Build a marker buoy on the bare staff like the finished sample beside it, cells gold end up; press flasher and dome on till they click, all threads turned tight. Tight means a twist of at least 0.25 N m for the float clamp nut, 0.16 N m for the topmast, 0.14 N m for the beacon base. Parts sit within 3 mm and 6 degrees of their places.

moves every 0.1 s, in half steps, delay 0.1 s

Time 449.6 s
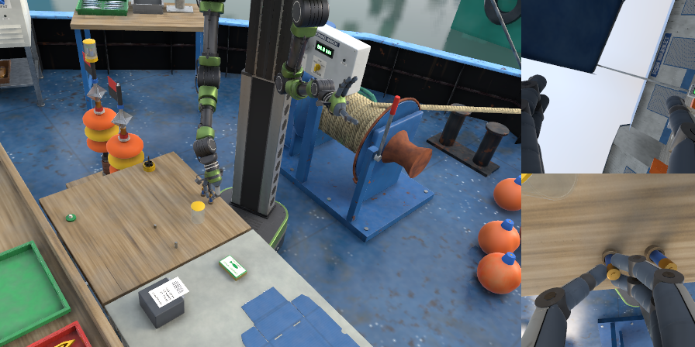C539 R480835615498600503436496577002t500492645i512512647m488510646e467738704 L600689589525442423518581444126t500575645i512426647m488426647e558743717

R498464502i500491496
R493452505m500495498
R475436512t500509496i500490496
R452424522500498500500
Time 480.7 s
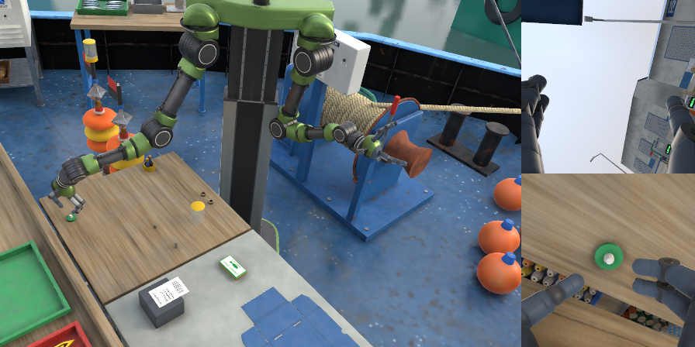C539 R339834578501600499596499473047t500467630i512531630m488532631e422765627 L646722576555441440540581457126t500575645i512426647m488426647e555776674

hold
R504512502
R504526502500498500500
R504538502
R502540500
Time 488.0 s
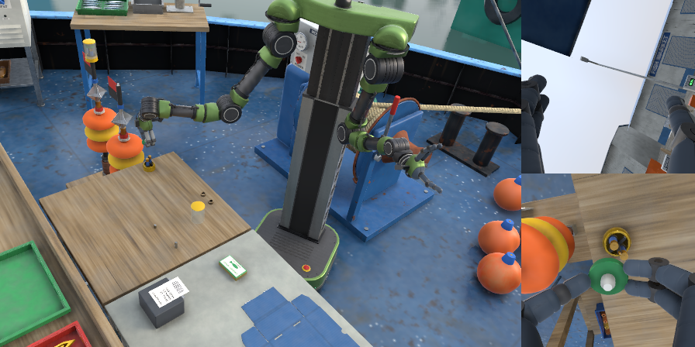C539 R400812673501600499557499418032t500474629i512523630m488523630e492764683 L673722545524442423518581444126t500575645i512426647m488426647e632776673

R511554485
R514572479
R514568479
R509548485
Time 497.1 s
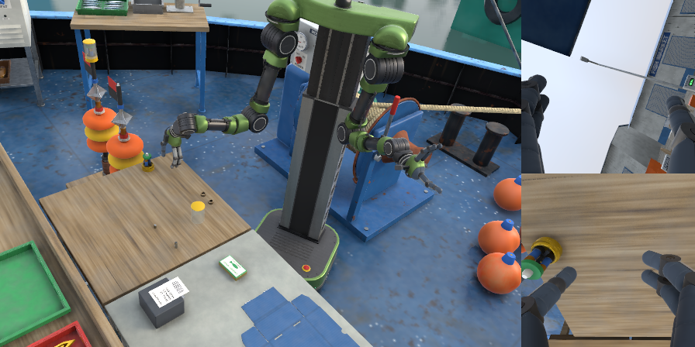C539 R435815644482598489566504425071t500456646i512545647m488544647e525777687 L673722545524442423518581444126t500575645i512426647m488426647e632776673

R641538406489494507500
R641538404489496507500t500497500m500502500
R639540404489496509500
R637538402487498511500
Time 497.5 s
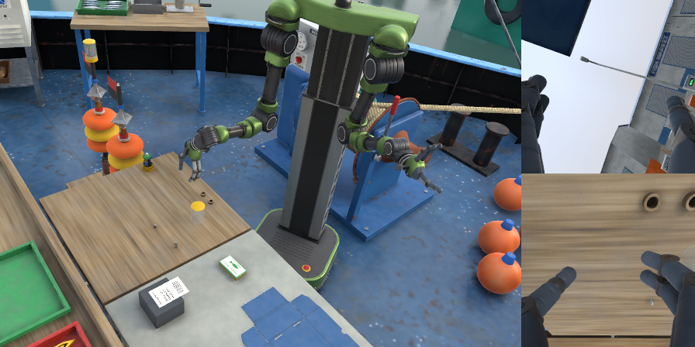C539 R454820631479596485568503426071t500455646i512544647m488544647e533778691 L673722545524442423518581444126t500575645i512426647m488426647e632776673

R631538401487498511500
R617534400485502511500
R599532398485506511500
R569530398485512511500
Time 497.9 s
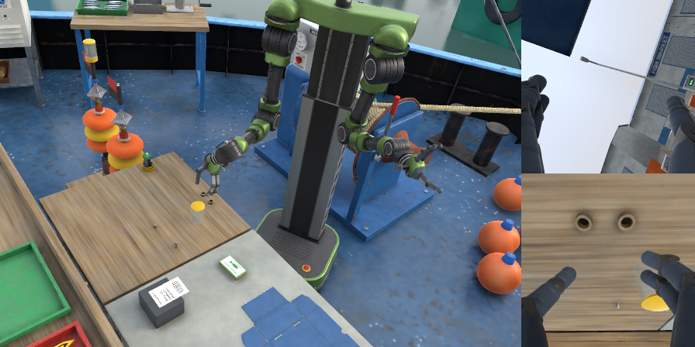C539 R475827614471593478567503426072t500455646i512544647m488544647e537778692 L673722545524442423518581444126t500575645i512426647m488426647e632776673

R541530401487518509500
R514526413492520505500
R498522428494520503500
R492514453
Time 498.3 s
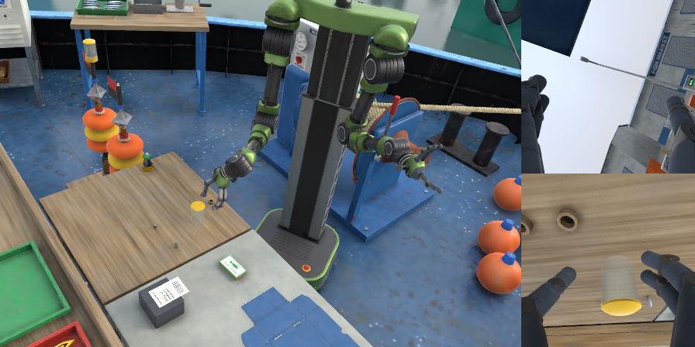C539 R480831600465591476559501420072t500455646i512544647m488544647e535777681 L673722544524442423518581444126t500575645i512426647m488426647e632776673

hold
hold
R500498500
hold
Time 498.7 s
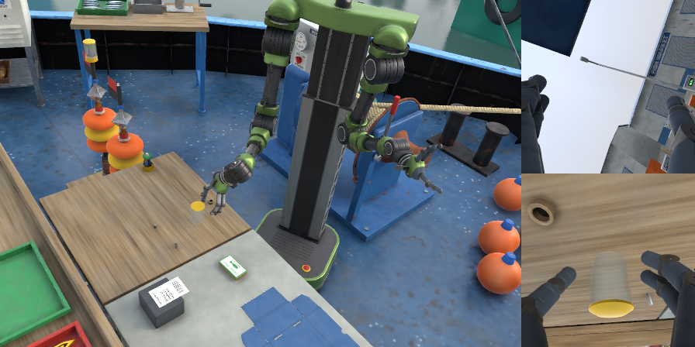C539 R479832596464590476557501418072t500455646i512544647m488544647e534776678 L673722545524442423518581444126t500575645i512426647m488426647e632776673

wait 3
R500500502
hold
hold
R488504497
R477508490
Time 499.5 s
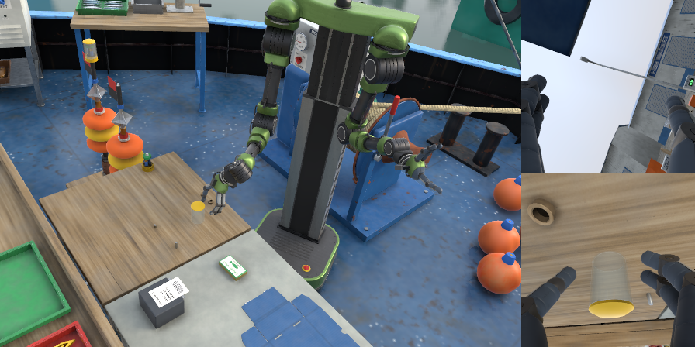C539 R479832596464590476557501418072t500455646i512544647m488544647e534776678 L673722545524442423518581444126t500575645i512426647m488426647e632776673

R467512483
R464512479
R464514479500502498500
R466514481
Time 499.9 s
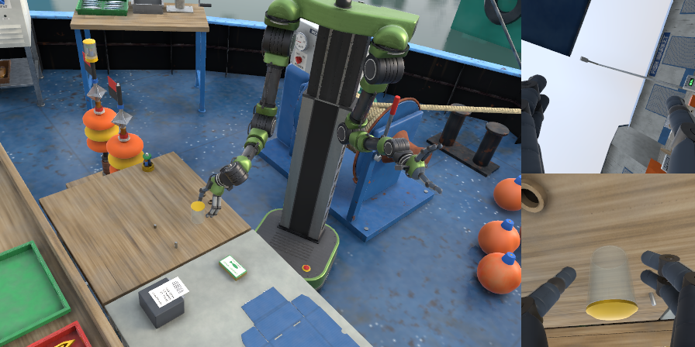C539 R474834594464590476557501418072t500455646i512544647m488544647e532775674 L673722545524442423518581444126t500575645i512426647m488426647e632776673

R471512483
R477512488
R481508490
R485508493
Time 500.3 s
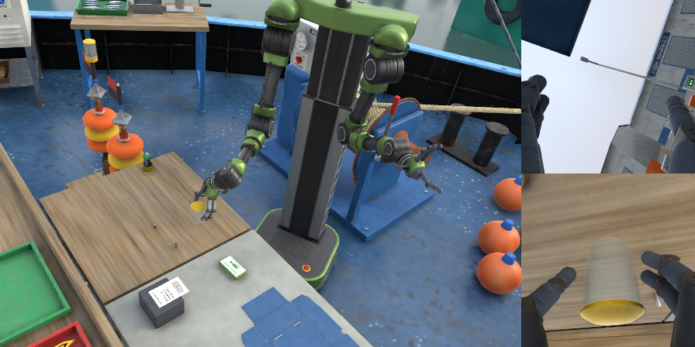C539 R469837591465591477556500417072t500455646i512544647m488544647e529774669 L673722545524442423518581444126t500575645i512426647m488426647e632776673

hold
R494502497
hold
Rt500504500i500496500m500496500
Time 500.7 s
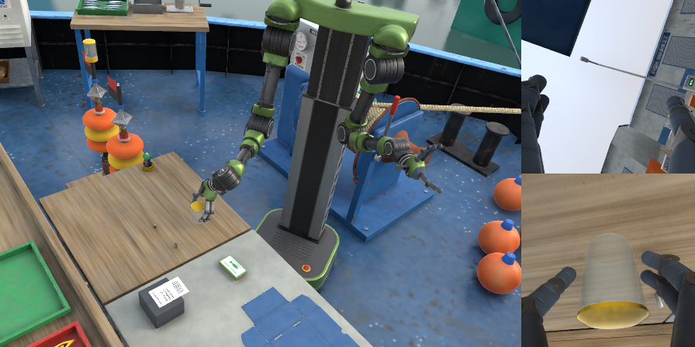C539 R468837590465591477556500417072t500455646i512544647m488544647e528773668 L673722545524442423518581444126t500575645i512426647m488426647e632776673

Rt500505500m500495500
Rt500505500i500496500m500495500
Rt500505500i500495500m500495500
Rt500505500i500495500m500495500
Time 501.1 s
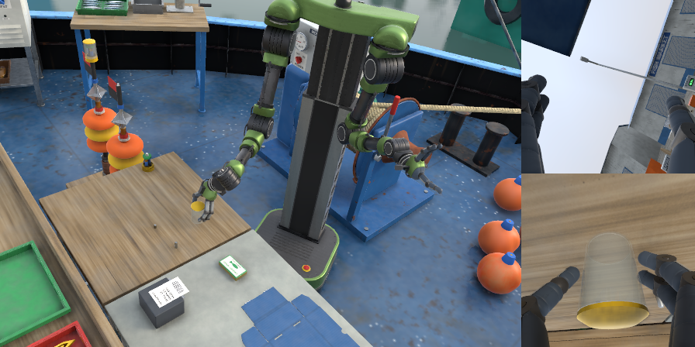C539 R468837590465591477556500417063t500460646i512540647m488539647e528773668 L673722545524442423518581444126t500575645i512426647m488426647e632776673

Rt500505500i500495500m500495500
Rt500505500i500495500m500495500
Rt500505500i500495500m500495500
Rt500501500i500499500m500499500
Rt500509498i500493498m500494499
Rt500517495i500487497m500488497
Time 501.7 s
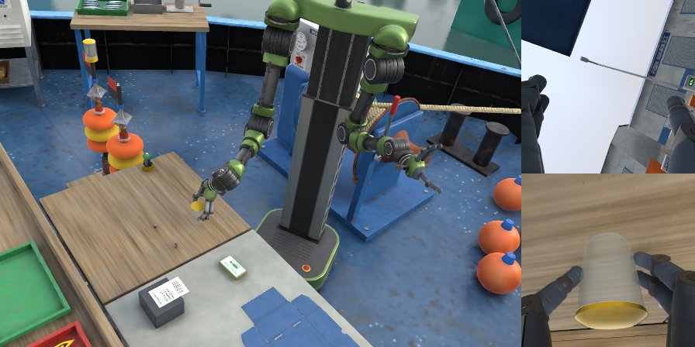C539 R468837590465591477556500417053t500465646i512535647m488534647e528773668 L673722545524442423518581444126t500575645i512426647m488426647e632776673

Rt500523493i500482496m500483496
hold
Ri500481496m500482496
hold
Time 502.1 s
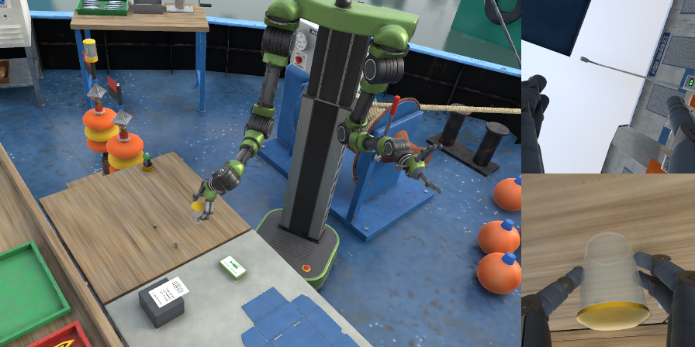C539 R468837590465591477556500417050t500468644i512535647m488534646e528773668 L673722545524442423518581444126t500575645i512426647m488426647e632776673

hold
R502484502
R500470504
R491454513498504500500
R480446526498508500500
R457444550500510500500
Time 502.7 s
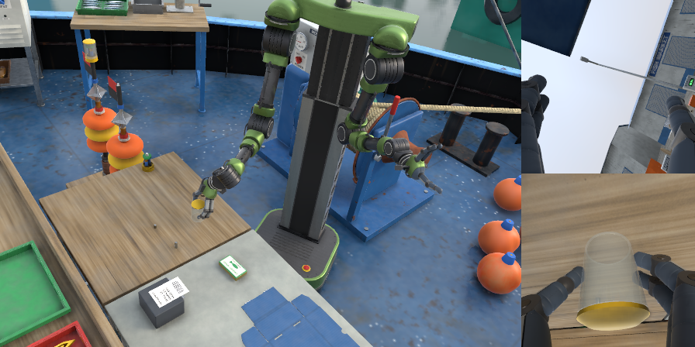C539 R468834590465591477556500417050t500468644i512535647m488534646e528773669 L673722545524442423518581444126t500575645i512426647m488426647e632776673

R439444575500512500500
R419448597500510500500
R408452614500510500500
R401456626500510502500
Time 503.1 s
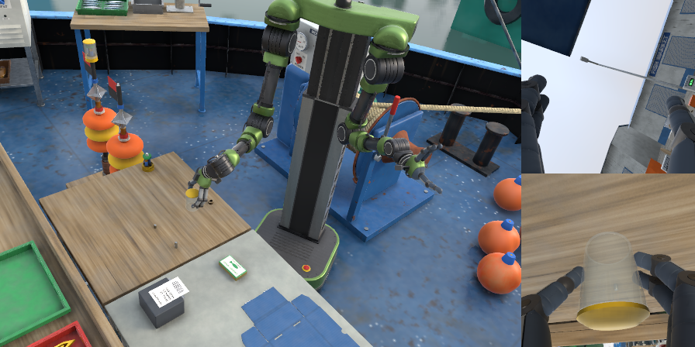C539 R458825601464591478551500414050t500468644i512535647m488534646e527775676 L673722545524442423518581444126t500575645i512426647m488426647e632776673

R400460632500510502500
R402462634500508502500
R402464634502508502500
R402466636502508500500
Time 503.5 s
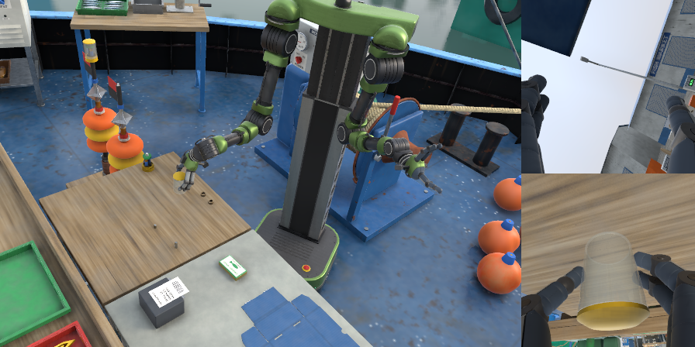C539 R442819621463591479547499412050t500468644i512535647m488534646e526777683 L673722545524441423518581444126t500575645i512426647m488426647e632776673

R402468636502510500500
R402468636500514500500
R402468634500516502500
R402470630500518502500
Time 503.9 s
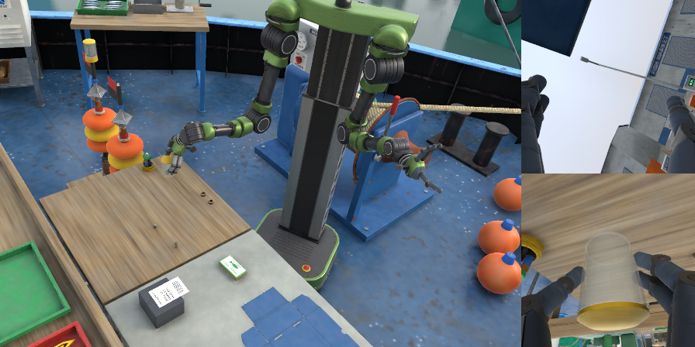C539 R429815638463591482543499410050t500468644i512535647m488534646e524777686 L673722545524441423518581444126t500575645i512426647m488426647e632776673

R403474624502520502500
R412482615502520502500
R419488599502520502500
R435496583500518500500
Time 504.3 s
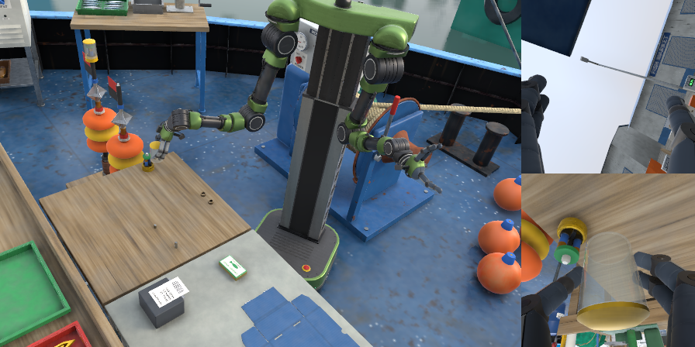C539 R413811657461591485534500406050t500468644i512535647m488534646e517775687 L673722545524441423518581444126t500575645i512426647m488426647e632776673

R448502564500516500500
R466504541
R484502523
hold
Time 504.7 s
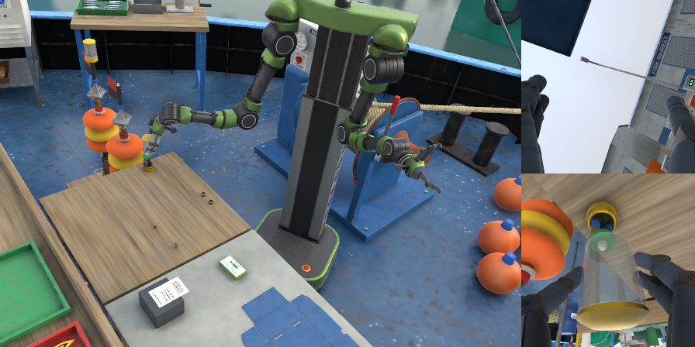C539 R404811668460591489526499403050t500468644i512535647m488534646e511774687 L673722545524441423518581444126t500575645i512426647m488426647e632776673

hold
hold
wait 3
R504496500
hold
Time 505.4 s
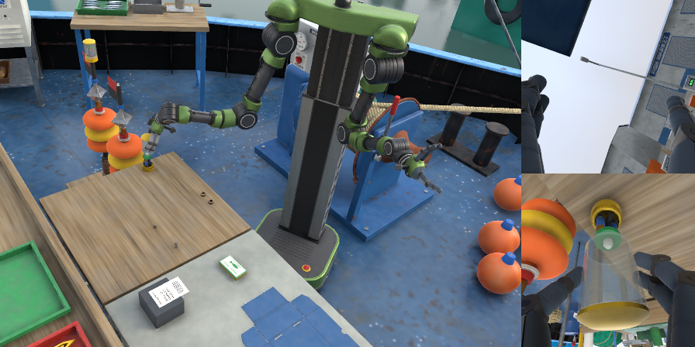C539 R403811669459591489525500403050t500468644i512535647m488534646e510773687 L673722545524442423518581444126t500575645i512426647m488426647e632776673

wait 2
R496504500
R492510499
R490518499498500500500
R492522499
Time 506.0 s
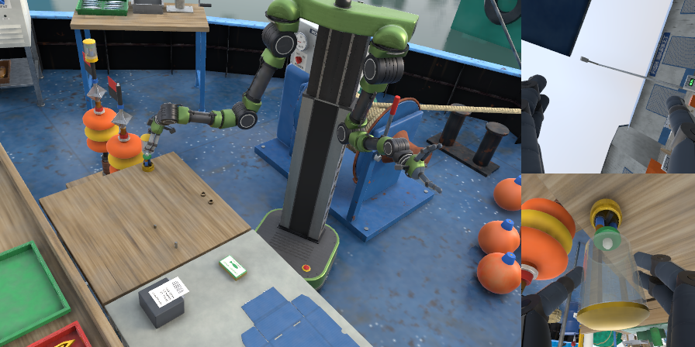C539 R402812669459591489525500403050t500468644i512535647m488534646e510773687 L673722545524442423518581444126t500575645i512426647m488426647e632776673

R496526500
R500532500
R502544502
R504558502
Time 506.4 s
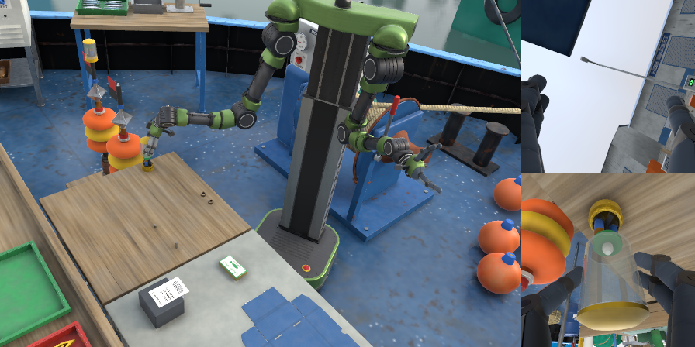C539 R401817669460591488525499403050t500468644i512535647m488534646e509773687 L673722545524441423518581444126t500575645i512426647m488426647e632776673

R504564502
R502562500
R502550500
R502538500
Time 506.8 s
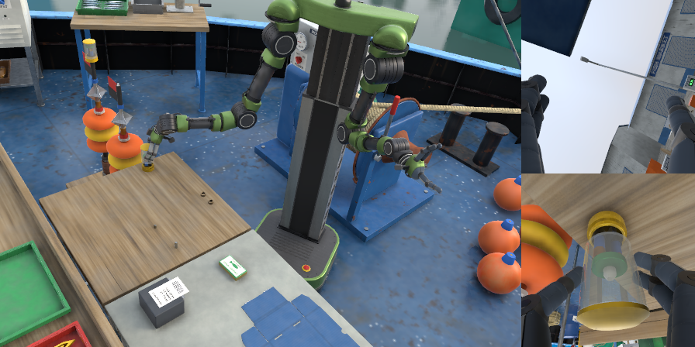C539 R401826669460591488525499403050t500468644i512535647m488534646e510773687 L673722545524442423518581444126t500575645i512426647m488426647e632776673

R502526500
R502520502
hold
hold
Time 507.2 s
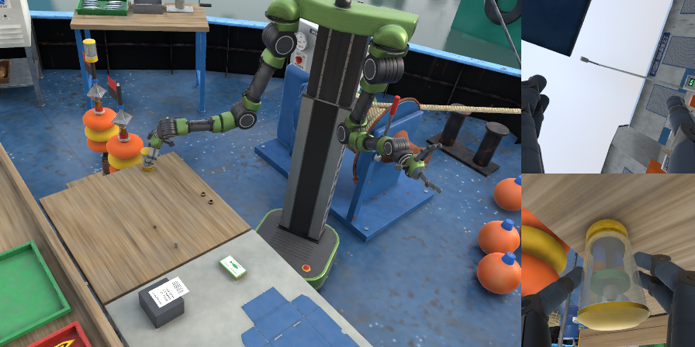C539 R401831669460591489525499403050t500468644i512535647m488534646e509773687 L673722545524442423518581444126t500575645i512426647m488426647e632776673

R502500500
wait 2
R504500500t500526492i500476494m500476494
R502504502t500528491i500474493m500475493
R502508502
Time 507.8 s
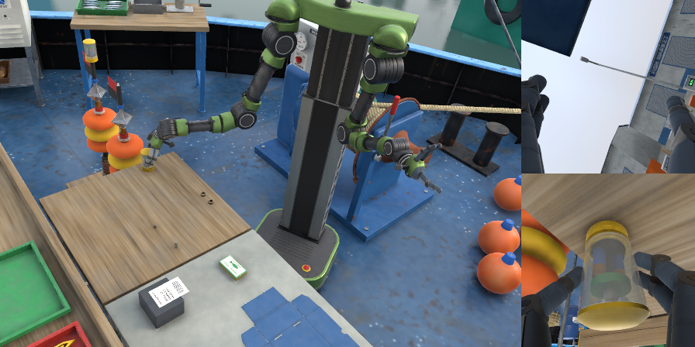C539 R401832669459591488525499403049t500468644i512535647m488533646e509773687 L673722545524442423518581444126t500575645i512426647m488426647e632776673

R502512502
R502512500
R504514500
R504518500
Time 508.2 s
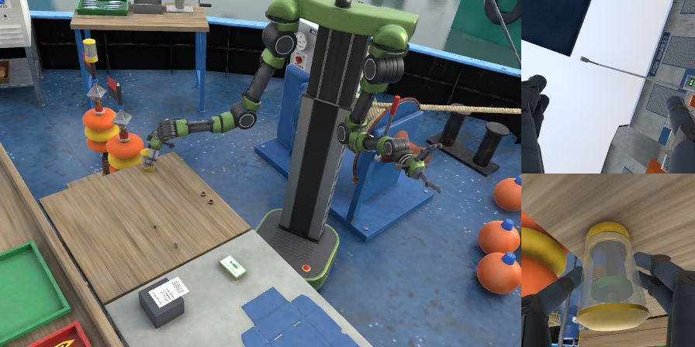C539 R401833669459591488525499403049t500468644i512534646m488533646e509773687 L673722545524442423518581444126t500575645i512426647m488426647e632776673

R504522500
R504526500
R504530502
R504534502t500530490i500476494m500477494
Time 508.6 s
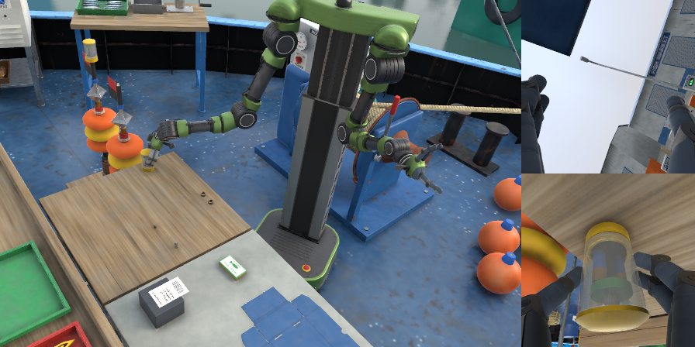C539 R401833669458590488525499403049t500467644i512534646m488533646e509773687 L673722545524442423518581444126t500575645i512426647m488426647e632776673

R504538502
R504540502
R504544502
R496502500500500500500
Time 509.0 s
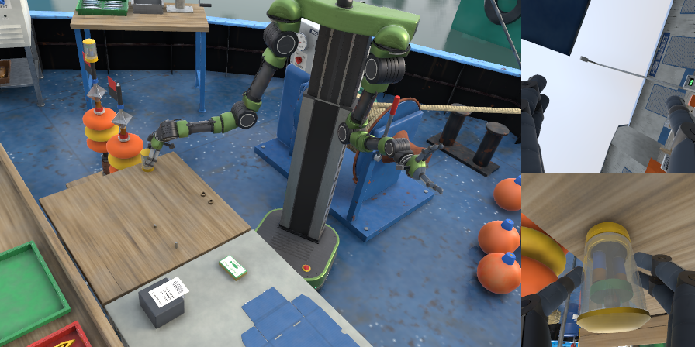C539 R401834669458590488525499403049t500468644i512535646m488533646e509773687 L674722545525442423517581444126t500575645i512426647m488426647e632776673

hold
hold
R496504500
hold
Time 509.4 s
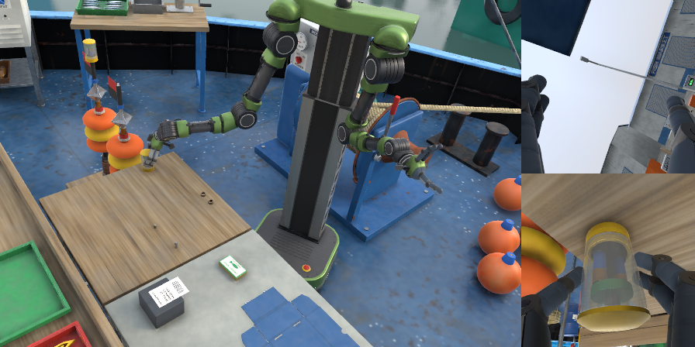C539 R401833669458590488525499403049t500468644i512535646m488533646e509773687 L673722545524442423518581444126t500575645i512426647m488426647e632776673

hold
R500502502
hold
R500500502
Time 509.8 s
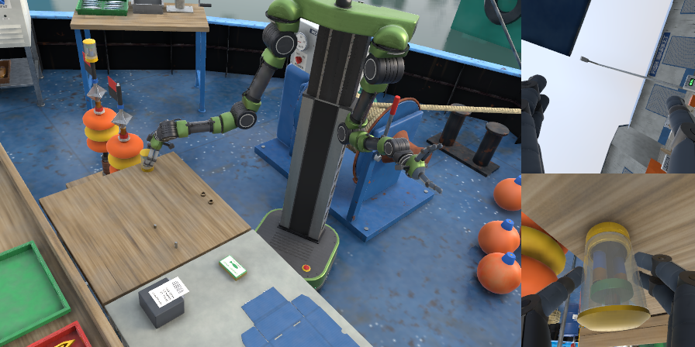C539 R400833669458590488525499403049t500468644i512535646m488534646e509773687 L673722545524442423518581444126t500575645i512426647m488426647e632776673

hold
hold
L502500502
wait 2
R502486502
R502468502
R502444502500498500500
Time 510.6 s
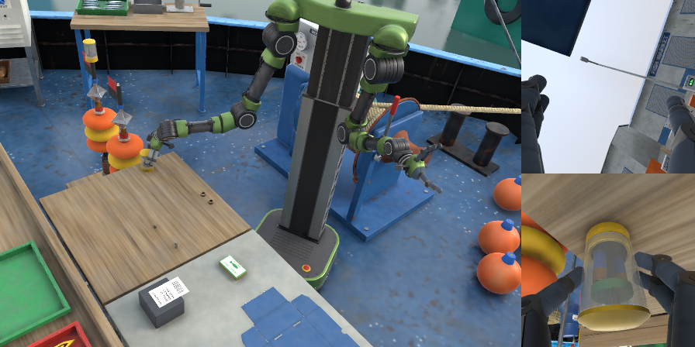C539 R400833669458590488525499403049t500468644i512535646m488534646e509773687 L673722545524442423518581444126t500575645i512426647m488426647e632776673

R502422502500494500500
R499394506500490500500
R495368510500486500500
R488346517500482500500
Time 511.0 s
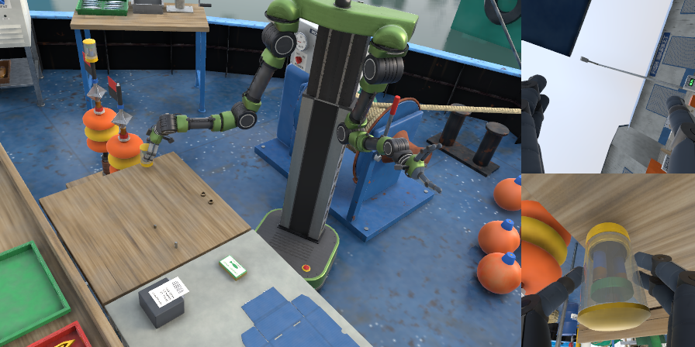C539 R400821669458590487528499404049t500468644i512535646m488534646e510773688 L672722545524441423518581444126t500575645i512426647m488426647e632776673

R480336524500480500500
R469334535500478500500
R458338546502476500500
R445344557502474502500
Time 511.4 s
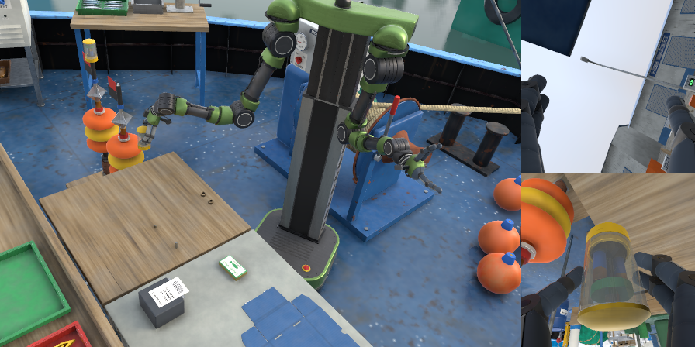C539 R397800672460590483537499407049t500468644i512535646m488534646e506772688 L673722545524441423518581444126t500575645i512426647m488426647e632776673

R434350566502472502500
R427356572500470502500
R425356576500468502500
R427358578502462502500
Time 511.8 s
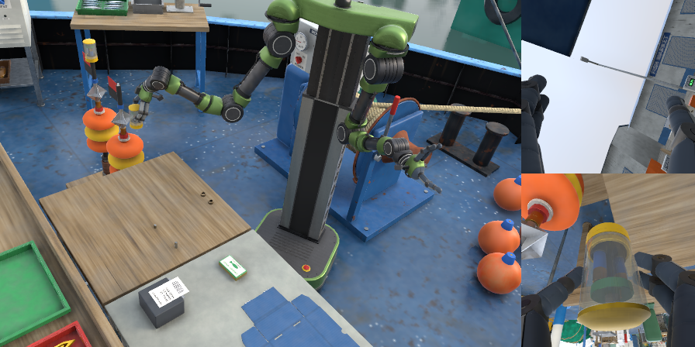C539 R386775682463590477551499414049t500468644i512535646m488534646e489764691 L672722545524441423518581444126t500575645i512426647m488426647e632776673

R427356578502456502500
R433362580502450502500
R435368581502446502500
R441388581502446502500
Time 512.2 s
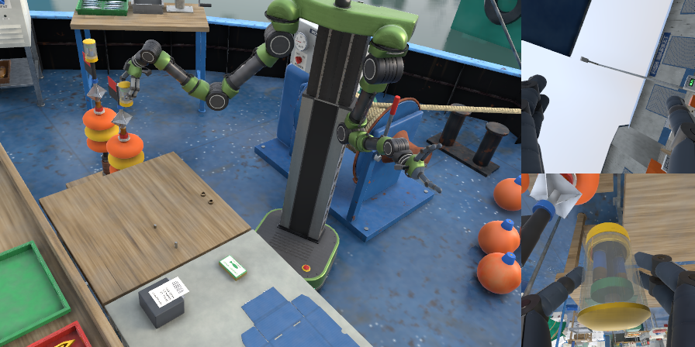C539 R374754693469590470570500428049t500468644i512535646m488534646e473751699 L672722545524441423518581444126t500575645i512426647m488426647e632776673

R447410580502446502500
R455440574500454502500
R464464565500462502500
R476482546500476502500
